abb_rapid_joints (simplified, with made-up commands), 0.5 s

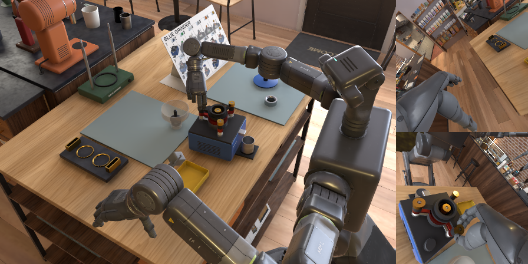R joints 94 23 -89 35 125 -104 -105, 563 -209 187, 0 0 -100, -53 85 0, 20, tips 16 29 124, 23 64 125, 6 63 124, -10 43 56, -22 42 51. L joints 12 109 17 94 107 -78 9, 399 488 408, 0 0 -100, -100 0 0, 96, tips 15 12 123, 21 -106 124, 4 -106 125, -13 -107 122, -28 -104 102. Torso joints 297. Base. Camera 27 858 1142, 34 -65 -68, -90 -44 -2
T_ROB_R: MoveAbsJ [94.4,23.3,-89.1,35.2,125.3,-104.0,-105.1], v10, fine, tool0;
T_ROB_R: g_MoveTo 19.6;
T_ROB_R: Set_thumb [15.6,28.7,124.4];
T_ROB_R: Set_index [23.0,63.8,125.0];
T_ROB_R: Set_middle [6.0,62.9,124.1];
T_ROB_R: Set_ring [-10.2,42.8,56.1];
T_ROB_R: Set_little [-21.9,41.7,50.8];
T_ROB_L: MoveAbsJ [11.6,109.5,17.2,93.7,106.7,-77.6,9.3], v10, fine, tool0;
T_ROB_L: g_MoveTo 96.0;
T_ROB_L: Set_thumb [15.0,12.0,123.1];
T_ROB_L: Set_index [21.1,-105.6,124.2];
T_ROB_L: Set_middle [4.0,-106.2,125.3];
T_ROB_L: Set_ring [-12.6,-106.9,121.5];
T_ROB_L: Set_little [-28.2,-104.4,102.2];
Set_torso [297.1];
Set_base [0.0,0.0,0.0];

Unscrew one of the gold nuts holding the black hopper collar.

T_ROB_R: MoveAbsJ [99.6,46.6,-96.9,77.6,117.6,-59.8,-39.9], v400, fine, tool0;
T_ROB_R: g_MoveTo 25.8;
T_ROB_R: Set_thumb [15.4,26.0,123.6];
T_ROB_R: Set_index [23.0,66.8,125.0];
T_ROB_R: Set_middle [6.0,65.9,124.1];
T_ROB_R: Set_ring [-10.2,41.8,58.1];
T_ROB_R: Set_little [-21.9,40.7,52.8];
T_ROB_L: MoveAbsJ [11.5,109.7,17.4,93.4,107.0,-77.6,9.1], v10, fine, tool0;
Set_torso [295.3];
Set_base [0.0,0.1,0.0];
